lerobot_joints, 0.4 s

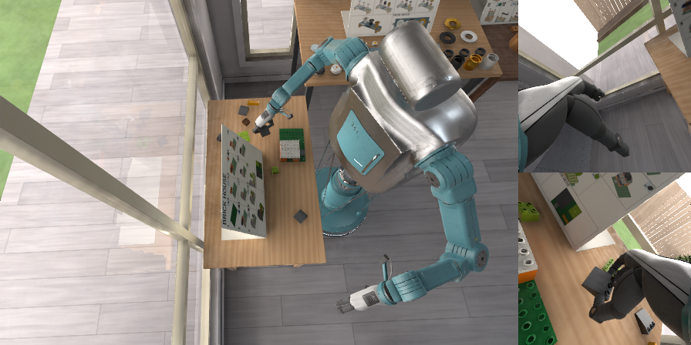R joints -26 44 -3 104 25 -34 21, 313 -395 43, 0 0 -100, 100 1 0, 26, tips 16 18 107, 16 76 107, 7 43 66. L joints -7 51 22 120 51 -78 10, 400 439 282, 0 0 -100, -100 0 0, 96, tips 15 12 123, 21 -106 124, 4 -106 125. Torso joints 403. Base. Camera 648 279 1332, -15 -34 -93, -89 45 -2
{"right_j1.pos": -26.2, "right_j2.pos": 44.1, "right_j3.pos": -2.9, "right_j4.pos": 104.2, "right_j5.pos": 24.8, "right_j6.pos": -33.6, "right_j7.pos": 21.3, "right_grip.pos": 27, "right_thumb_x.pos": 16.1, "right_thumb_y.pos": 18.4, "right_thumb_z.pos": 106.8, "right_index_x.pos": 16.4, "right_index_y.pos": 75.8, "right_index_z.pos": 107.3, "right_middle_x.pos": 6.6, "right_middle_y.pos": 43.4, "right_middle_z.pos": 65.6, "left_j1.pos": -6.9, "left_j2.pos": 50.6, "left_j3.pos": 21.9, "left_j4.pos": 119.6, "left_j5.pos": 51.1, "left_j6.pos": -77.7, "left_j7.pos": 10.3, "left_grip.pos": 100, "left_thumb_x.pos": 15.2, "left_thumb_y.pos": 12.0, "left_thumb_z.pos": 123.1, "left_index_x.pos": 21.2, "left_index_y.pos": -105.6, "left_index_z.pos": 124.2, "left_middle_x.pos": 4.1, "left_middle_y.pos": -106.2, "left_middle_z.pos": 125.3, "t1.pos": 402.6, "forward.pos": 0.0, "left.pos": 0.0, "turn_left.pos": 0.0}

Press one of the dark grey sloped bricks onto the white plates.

{"right_j1.pos": -29.5, "right_j2.pos": 20.3, "right_j3.pos": -2.3, "right_j4.pos": 122.7, "right_j5.pos": -3.1, "right_j6.pos": -54.4, "right_j7.pos": 31.6, "right_grip.pos": 12, "right_thumb_x.pos": 16.4, "right_thumb_y.pos": 25.7, "right_thumb_z.pos": 104.8, "right_index_x.pos": 17.4, "right_index_y.pos": 68.0, "right_index_z.pos": 105.4, "right_middle_x.pos": 6.6, "right_middle_y.pos": 44.4, "right_middle_z.pos": 63.1, "left_j1.pos": -6.9, "left_j2.pos": 50.6, "left_j3.pos": 21.9, "left_j4.pos": 119.6, "left_j5.pos": 51.1, "left_j6.pos": -77.7, "left_j7.pos": 10.3, "left_grip.pos": 100, "left_thumb_x.pos": 15.2, "left_thumb_y.pos": 12.0, "left_thumb_z.pos": 123.1, "left_index_x.pos": 21.2, "left_index_y.pos": -105.6, "left_index_z.pos": 124.2, "left_middle_x.pos": 4.1, "left_middle_y.pos": -106.2, "left_middle_z.pos": 125.3, "t1.pos": 402.6, "forward.pos": 0.0, "left.pos": -0.1, "turn_left.pos": 0.0}
